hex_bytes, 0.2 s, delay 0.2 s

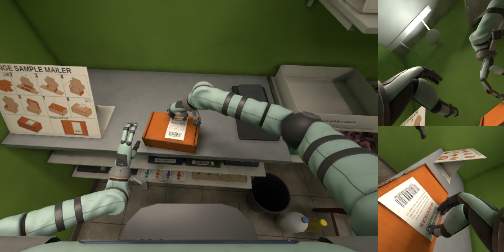R -43 563 441, 4 98 18, -95 -2 30, 36, tips 13 15 104, 18 63 105, 3 64 105. L -180 486 304, 15 27 95, -2 96 -27, 67, tips 13 0 105, 18 -80 106, 4 -80 106. Base. Head 0 54. Camera 1527, 0 82 58, 100 0 0

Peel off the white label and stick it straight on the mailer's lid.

8008008008008008008928008008007F980C8018008008007FD7FD802800800800215800800800800800800800800800800800800800800
